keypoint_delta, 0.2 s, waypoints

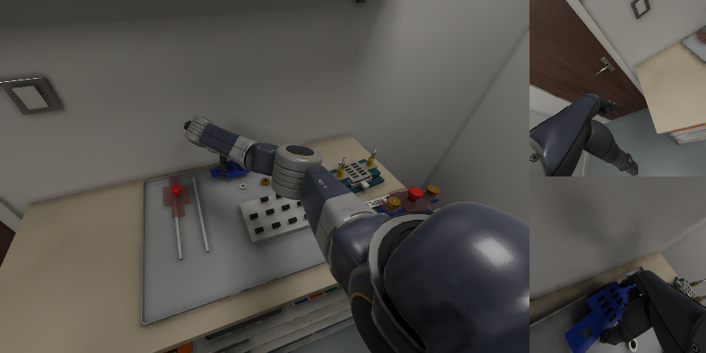R -104 568 640, 1 100 1, 66 -1 76, 59, tips 15 -2 125, 16 99 126, 6 44 65, -10 41 57, -21 40 52. L -560 261 -61, 0 100 0, 56 0 -83, 96, tips 15 12 123, 21 -106 124, 4 -106 125, -13 -107 122, -28 -104 102. Base. Head -34 44. Camera 607, 0 70 72, 100 0 0

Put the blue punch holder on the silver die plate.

R505493499511499511491499488t501523501i501478503m500501498r499501499l500500500 L500500500501500499501499499 B500500500
